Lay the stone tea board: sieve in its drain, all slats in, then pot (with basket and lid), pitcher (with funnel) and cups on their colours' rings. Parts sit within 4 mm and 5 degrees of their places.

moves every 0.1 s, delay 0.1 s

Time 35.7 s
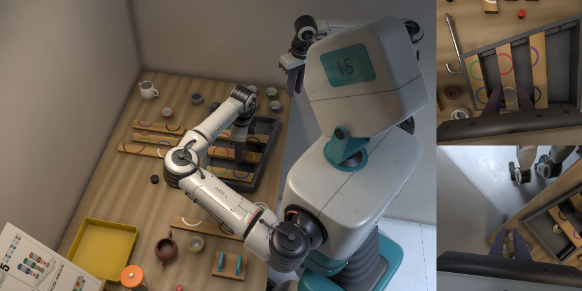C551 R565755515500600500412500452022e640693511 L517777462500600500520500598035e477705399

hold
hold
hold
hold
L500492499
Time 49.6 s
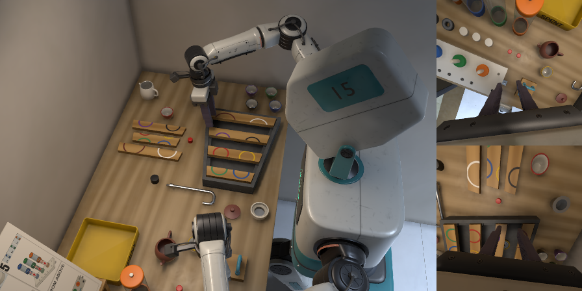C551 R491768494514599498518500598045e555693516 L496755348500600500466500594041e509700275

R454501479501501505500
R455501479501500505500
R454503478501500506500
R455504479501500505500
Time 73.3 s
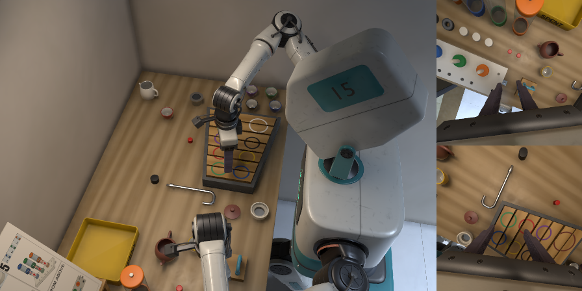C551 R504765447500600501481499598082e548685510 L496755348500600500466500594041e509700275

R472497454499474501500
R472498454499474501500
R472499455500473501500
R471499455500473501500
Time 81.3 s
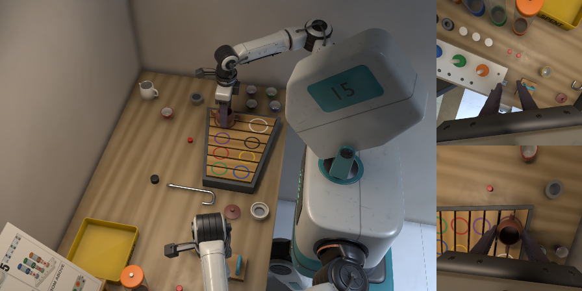C551 R506772500500600500519500598067e577701524 L496755348500600500466500594041e509700275

hold
hold
hold
hold
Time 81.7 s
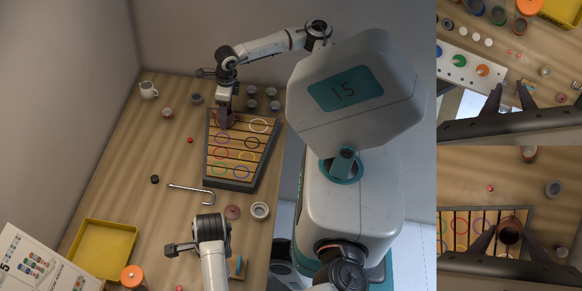C551 R506772500500600500519500598077e577701524 L496755348500600500466500594041e509700275

hold
R500492500
R499483501e500493499
R498472502e499489498
R495466506500499500487
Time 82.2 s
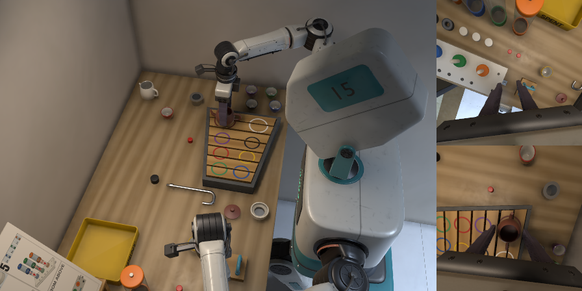C551 R505766501500600500519500598077e577700524 L496755348500600500466500594041e509700275

R485474519500498499500
R474488531500498499500
R470501537500497500500
R469507538500496501500
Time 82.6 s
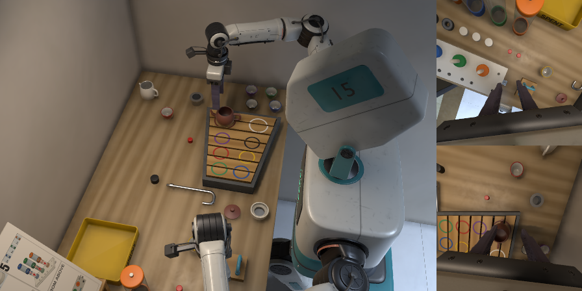C551 R497757510501600499516501599064e572696522 L496755348500600500466500594041e509700275

R470512538501496501500
R470516537501496501500
R472520535501497500500
R475524530501497501500
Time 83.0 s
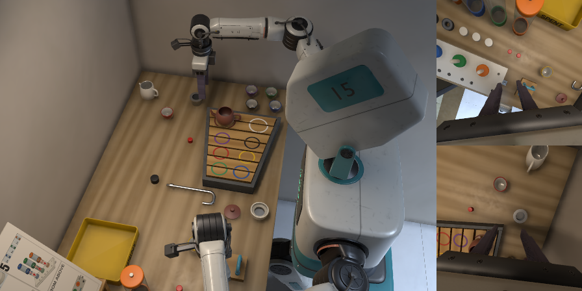C551 R485763527501600499511501599064e561696519 L496755348500600500466500594041e509700275

R484524520501498501500
R492521511
R497513504
R499505501
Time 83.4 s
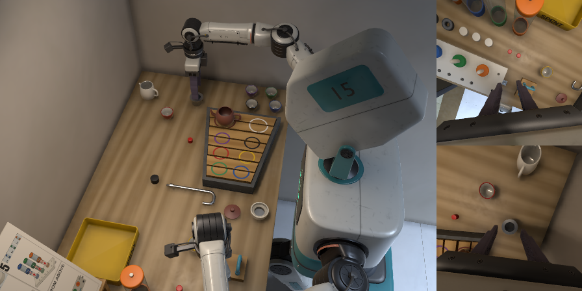C551 R479772534501600499508501600064e551700516 L496755348500600500466500594041e509700275

hold
hold
hold
R499509501e499500499
R499517501
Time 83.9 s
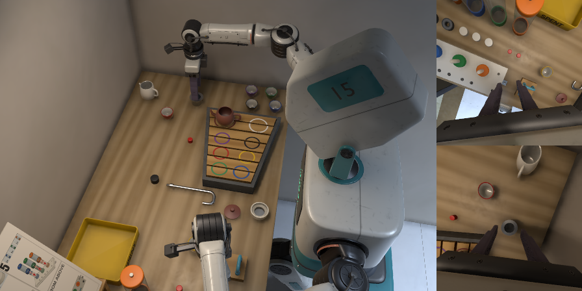C551 R479773534500600500508500600064e551700516 L496755348500600500466500594041e509700275

R500517500
R500513500
R500508500
hold
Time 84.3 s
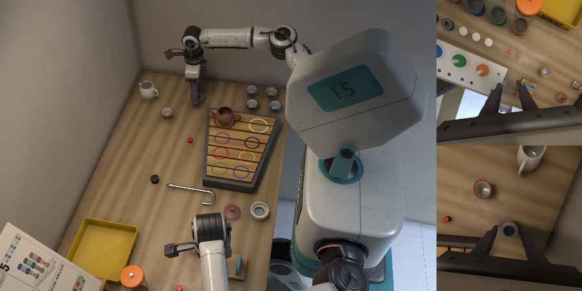C551 R478779535500600500508500600064e550702516 L496755348500600500466500594041e509700275

R500500500
R500500500500500500479
hold
hold
hold
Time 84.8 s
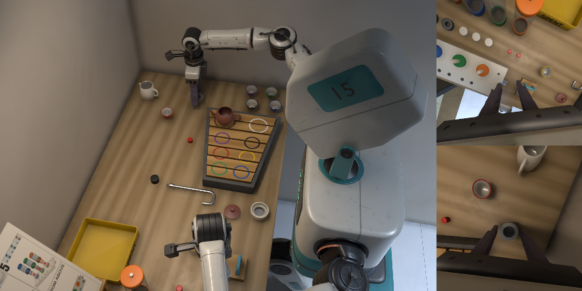C551 R478780535500600500509500600064e550702516 L496755348500600500466500594041e509700275

hold
hold
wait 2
R501492500
R501484499500499500500
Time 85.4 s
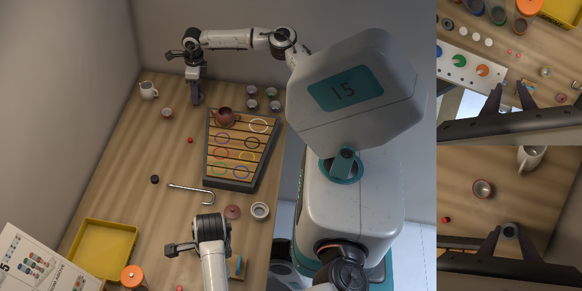C551 R478780535500600500509500600050e550702516 L496755348500600500466500594041e509700275

R504474495
R509468489500499500500
R516466481500499500500
R521468474500498499500
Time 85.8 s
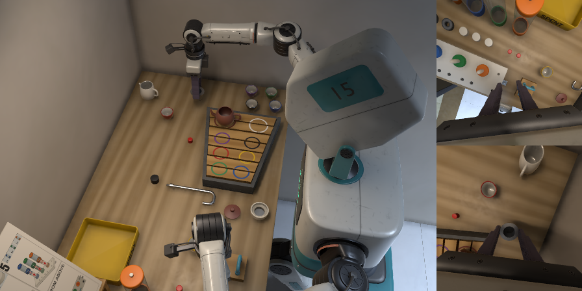C551 R480770532500600500507500600050e554698517 L496755348500600500466500594041e509700275

R524472470500498499500
R526477468499498499500
R527481466499498500500e524495506
R528483465
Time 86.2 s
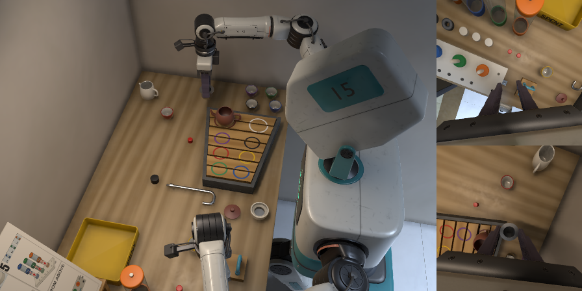C551 R490757520500600501504499600050e566695521 L496755348500600500466500594041e509700275

R528486466499499499500
R526490468499498498500
R519498476
R512504485
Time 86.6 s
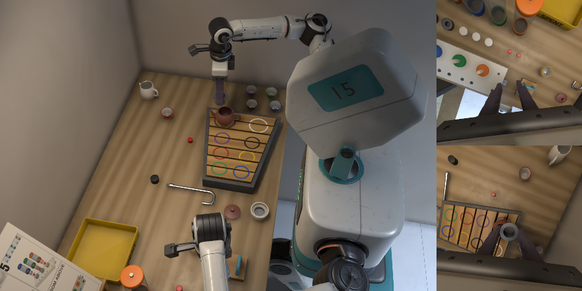C551 R502751505500600501502499600050e575694523 L496755348500600500466500594041e509700275

R506505492
hold
R500501499
hold
